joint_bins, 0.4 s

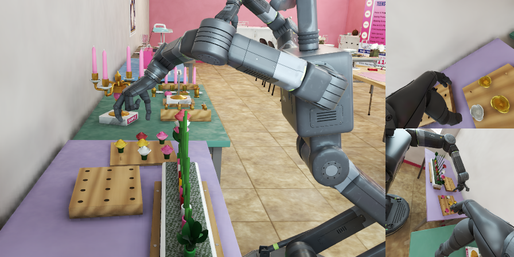R joints 37 110 15 110 145 -89 -27, 291 -330 396, 0 0 -100, 50 86 0, 96, tips 15 -12 123, 21 106 124, 4 106 125, -13 107 122, -28 104 102. L joints 122 12 -113 84 75 -78 93, 606 49 165, 0 7 -100, -94 -34 -2, 75, tips 15 -2 124, 24 -91 126, 6 -92 125, -10 -40 66, -22 -39 60. Torso joints 181. Base. Camera 385 1259 501, 2 -96 -29, -100 -3 3

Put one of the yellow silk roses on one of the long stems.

128 128 128 128 128 128 128 255 128 128 128 128 128 128 128 128 128 128 128 128 128 128 128 90 75 131 41 118 122 144 199 128 128 128 128 128 128 128 128 128 128 128 128 128 128 128 128 128 128 128
